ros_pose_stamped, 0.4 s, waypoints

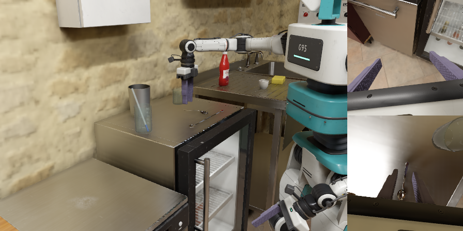R 452 -454 936, 0 0 -100, -64 -77 0, 39. L 314 158 615, 68 -20 -71, -21 -97 8, 128. Camera 714 974 1364, -13 -94 -33, -99 14 -1
right_pose: {position: {x: 0.4522, y: -0.4537, z: 0.9357}, orientation: {x: -0.941, y: 0.338, z: -0.001, w: 0.001}}
right_gripper: {position: 0.0385}
left_pose: {position: {x: 0.3142, y: 0.1576, z: 0.6153}, orientation: {x: 0.920, y: -0.084, z: 0.375, w: 0.076}}
left_gripper: {position: 0.1280}

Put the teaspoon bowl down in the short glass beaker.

right_pose: {position: {x: 0.4512, y: -0.4553, z: 0.8911}, orientation: {x: -0.937, y: 0.349, z: -0.001, w: 0.001}}
left_pose: {position: {x: 0.3141, y: 0.1576, z: 0.6153}, orientation: {x: 0.920, y: -0.084, z: 0.375, w: 0.076}}
